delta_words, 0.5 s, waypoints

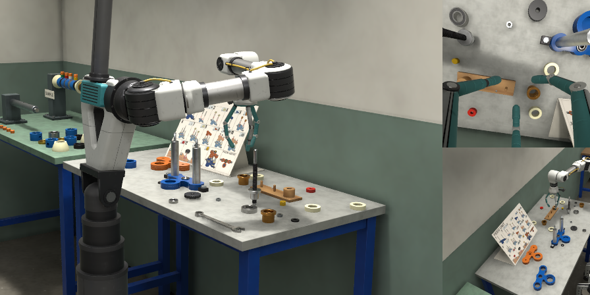R 86 478 2315, 0 100 0, -29 0 96, 66, tips 0 -39 199, 34 19 199, -34 19 199. Base. Camera 644, 0 21 98, 100 -1 0

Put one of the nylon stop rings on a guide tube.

R right 182 down 56 near 97 tipaway 0 close 1t500500500i500500500m500500500 B500500500
